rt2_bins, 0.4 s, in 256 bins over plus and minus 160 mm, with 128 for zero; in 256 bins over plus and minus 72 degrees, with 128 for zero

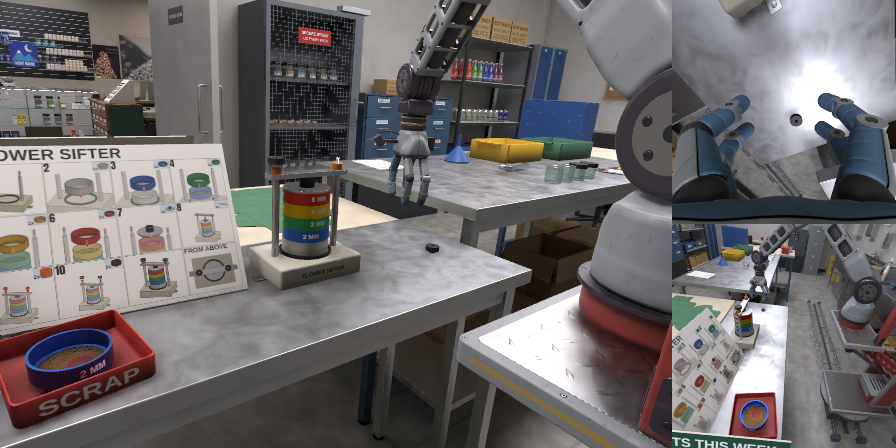R 824 -181 158, 0 1 -100, 91 -42 0, 75, tips 19 -45 146, 18 46 147, -18 46 146, -18 -46 147. Base. Camera 114 541 382, 77 -57 -29, -58 -81 6

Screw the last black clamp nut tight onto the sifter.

0 120 68 79 128 128 162 103 128 128 128 128 128 128 128 128 128 128 128 128 128 128 128
